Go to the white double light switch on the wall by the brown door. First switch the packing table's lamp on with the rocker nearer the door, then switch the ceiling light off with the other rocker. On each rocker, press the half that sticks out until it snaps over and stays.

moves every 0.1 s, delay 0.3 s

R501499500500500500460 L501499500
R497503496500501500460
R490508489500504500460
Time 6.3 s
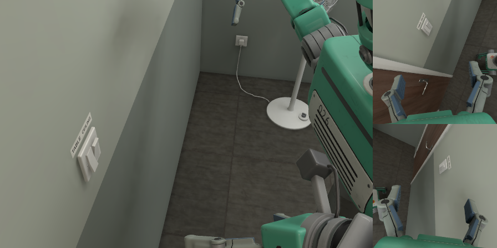C545 R515601443451559436413462532116e567610546 L519601306447568551584534542116e612604240

R483515481499507500500
R477522474499509501460
R475526468499510501460
R475528465499511500460 L502498500
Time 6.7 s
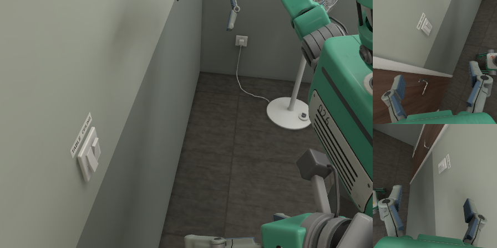C545 R512603440448559438414462536106e566609545 L519601306447568551584534542116e612604240

R476529463499512500460
R477530462499512501465
R478530462499511501500
R479530462499511501500e464483452
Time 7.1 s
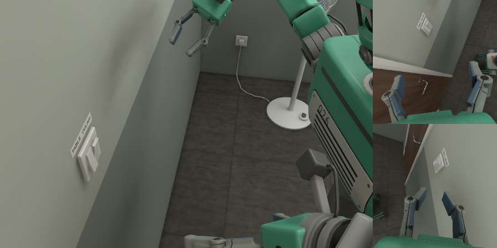C545 R500616426439559446421463549023e557599537 L519601306447568551584534542116e612604240

R479530462499512501500e462488447
R479530462498512501500
R480530463498512501500
R480530463499512501500
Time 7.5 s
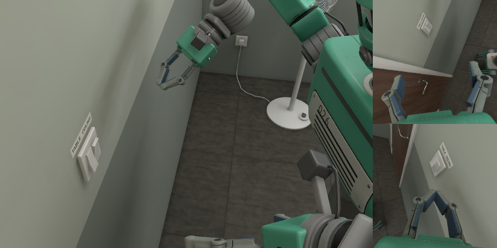C545 R490630408431558457431463562000e543589518 L520601306447568551584534542116e612604240

R478530463499511501500
R477530464499511500500
R476528468499511500500
R477524472499510501500
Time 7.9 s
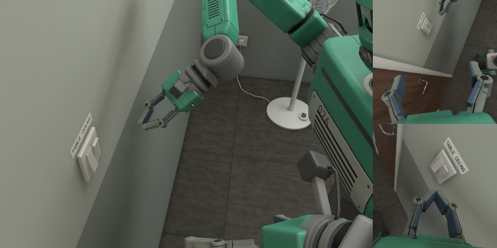C545 R481643391424557469443464574000e529587492 L519601306447568551584534542116e612604240

R480518478499509501500
R484512485499507501500
R490507493
hold
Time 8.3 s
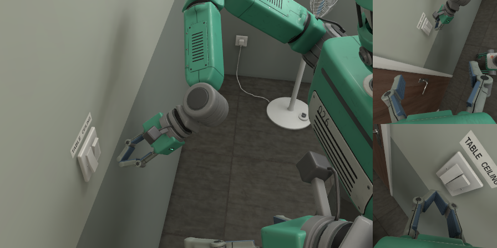C545 R471655378421557480454464581000e520593469 L519601306447568551584534542116e612604240

R500498502
hold
hold
hold
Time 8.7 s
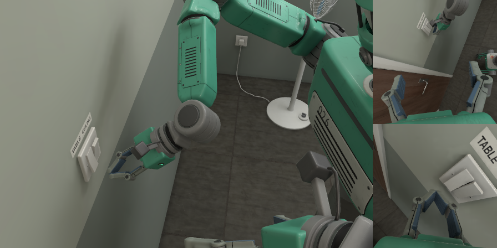C545 R466659374419557484459465584000e518596461 L519601306447568551584534542116e612604240

hold
R502498503
R502497503
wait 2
R500499501
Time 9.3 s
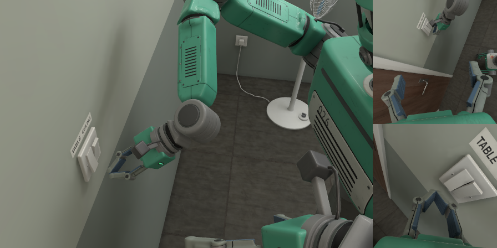C545 R466659373419557484459465584000e518596461 L519601306447568551584534542116e612604240

R495499502
R490498504
R488498504
R489498504
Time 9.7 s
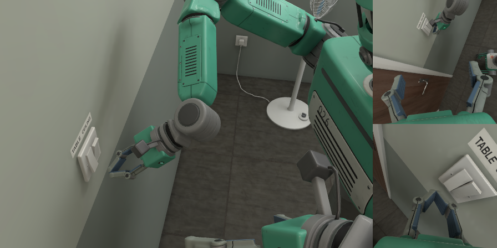C545 R466658374419557484459465584000e518596461 L520601306447568551584534542116e612604240

R491498503
R492498503
R493499503
R493498503
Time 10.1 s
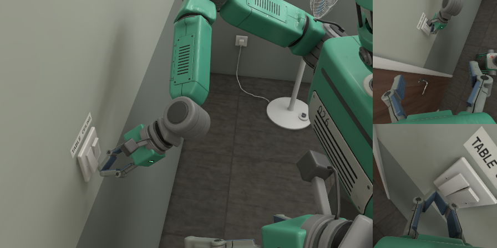C545 R460658375419557484459465584000e518597462 L519601306447568551584534542116e612604240

R494498503
hold
hold
R508497502
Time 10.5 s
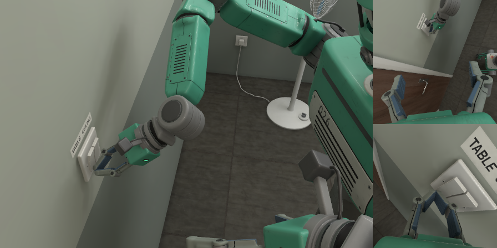C545 R458658375419557484459465584000e517598463 L520601306447568551584534542116e612604240

R519494502
R522491504
R518488508
R511486511
R505486512
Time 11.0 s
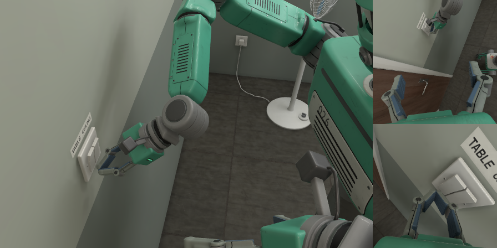C545 R461658375419557484459465584000e518597463 L519601306447568551584534542116e612604240

R500488512
R497488511
R493491510
R490493508
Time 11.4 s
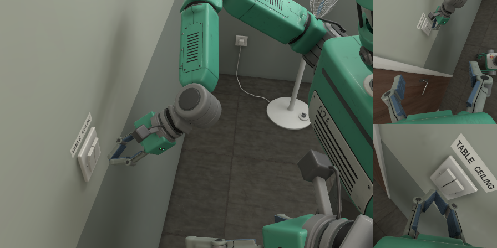C545 R466653378419556484459465584000e520593467 L520601306447568551584534542116e612604240

R489496506
R490498504
R491499503
R492499503
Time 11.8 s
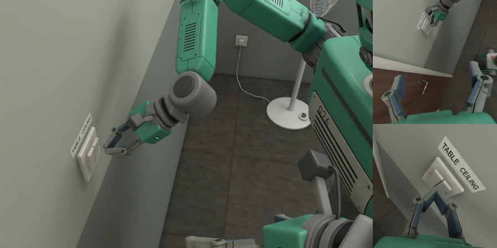C545 R464649382419556484459465584000e521592471 L520601306447568551584534542116e612604240

R493499503
hold
R496499502500501500500
hold
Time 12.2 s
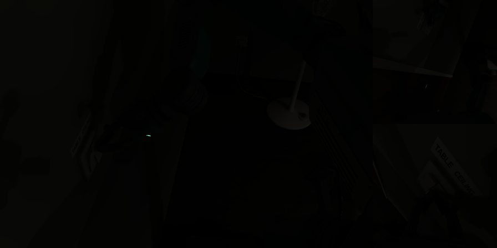C545 R459649383419557484459465584000e520593472 L520601306447568551584534542116e612604240

hold
R508499500
R522499498499500500540
R537497497499500500540
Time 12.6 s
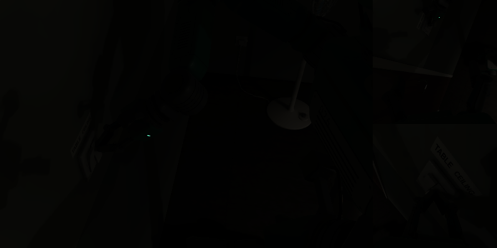C545 R459649383419557485459465584000e520593472 L520601306447568551584534542116e612604240

R546493500500500500540
R551490503500500500540
R550490506500500500540
R543490508500500500540
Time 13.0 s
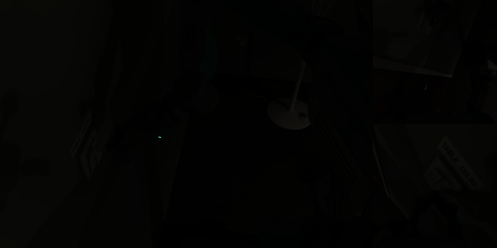C545 R467649383419557484459466585000e522590471 L519601306447568551584534542116e612604240

R535490510500501500540e508491502
R525492509500501500540
R516495506501500499540
R508496504501500499527
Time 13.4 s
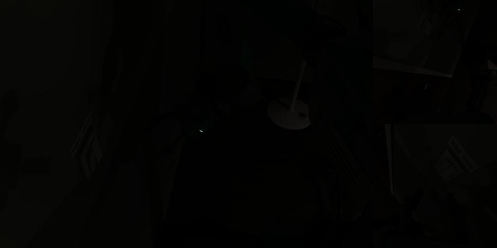C545 R488645384419556484459465584051e527583472 L520601306447568551584534542116e612604240

R503498502500500500500
hold
hold
hold
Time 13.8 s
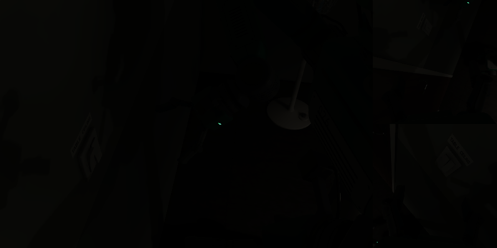C545 R495643386419557485459465584116e529581474 L520601306447568551584534542116e612604240

hold
hold
hold
hold
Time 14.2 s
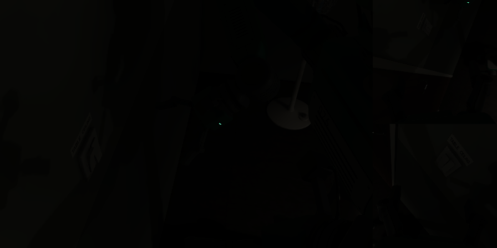C545 R495643386419556485459465584116e529581473 L519601306447568551584534542116e612604240

hold
hold
hold
hold
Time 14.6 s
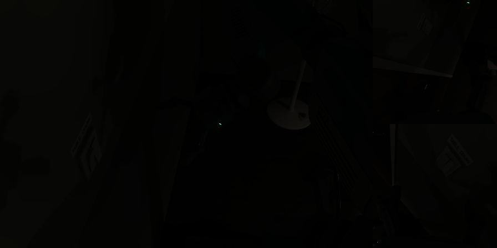C545 R495643386419556485459465584116e529581473 L520601306447568551584534542116e612604240

done
